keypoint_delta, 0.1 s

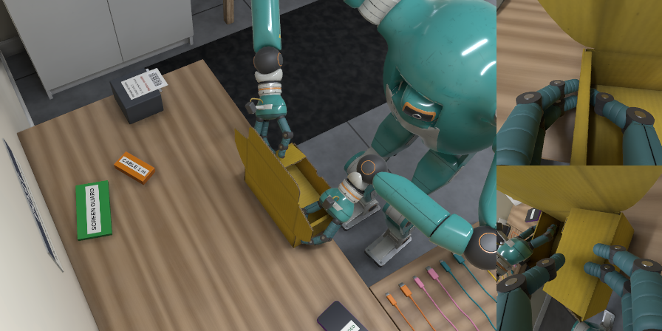R 87 1098 749, 7 59 -80, -70 60 38, 28, tips 0 -26 146, 12 25 146, -12 13 142. L 166 1169 543, -63 61 -47, -59 2 81, 4, tips 0 15 143, 12 -6 145, -12 -7 146. Base. Camera 1199, 2 84 54, 100 -2 0

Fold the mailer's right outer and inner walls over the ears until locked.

R498505496496505500481513514t500501500i500500500m500522506 L501512502500492493495492501t500490496i500509496m500511495 B500500500
